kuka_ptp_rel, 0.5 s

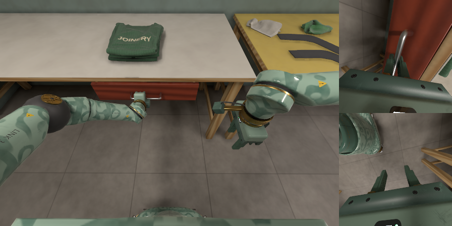R joints 108 53 -113 134 -125 89 -34, 367 -205 868, -1 0 -100, 100 -1 -1, 48. L joints 77 14 -122 61 12 -53 46, 684 142 696, 86 1 -51, 51 0 86, 12. Torso joints 263. Base. Head 0 55. Camera 170 0 1287, 57 0 -82, 0 -100 0

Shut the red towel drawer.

L: PTP_REL {A1 -0.24, A2 -1.63, A3 -0.10, A4 -4.20, A5 -0.11, A6 3.21, A7 -1.16}
L: GRIP(0.0)
